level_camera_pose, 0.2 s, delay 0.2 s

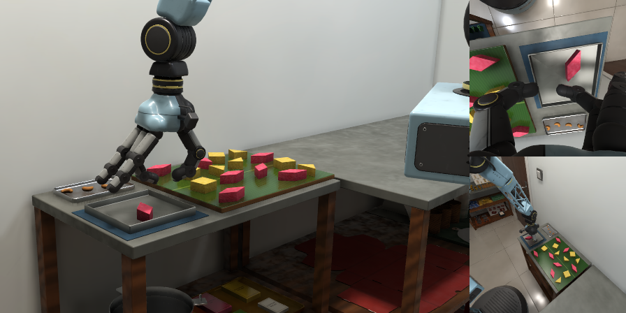R -133 325 1089, -3 100 -2, -84 -4 -55, 30, tips 0 -28 158, 30 121 160, 0 26 160, -30 121 160. Camera 1174, 1 24 97, 100 -2 0
R467581522497600498416496445030t500500500i500500500m500500500r500500500

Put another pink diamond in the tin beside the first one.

R479581544496600499404496474031t500499500i500504497r500504497
